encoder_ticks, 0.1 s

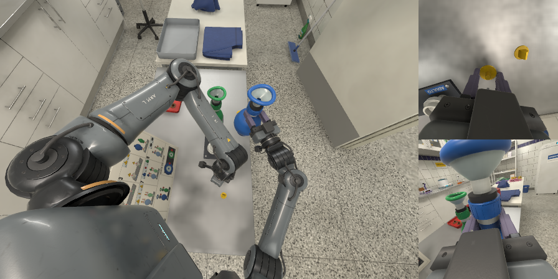R joints 23 -6 -23 81 -48 -7 13, 548 183 994, 33 94 0, 94 -33 0, 47. L joints 78 23 -116 115 -67 -22 106, 307 93 764, 0 0 -100, -96 -28 0, 38. Torso joints 399. Base. Head 49 67. Camera 198 44 1507, 25 29 -92, 76 -65 0
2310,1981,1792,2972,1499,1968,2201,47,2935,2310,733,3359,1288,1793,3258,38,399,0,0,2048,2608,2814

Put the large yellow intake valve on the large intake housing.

2310,1981,1792,2972,1500,1969,2200,37,2935,2314,733,3362,1293,1787,3254,0,399,0,0,2048,2607,2814
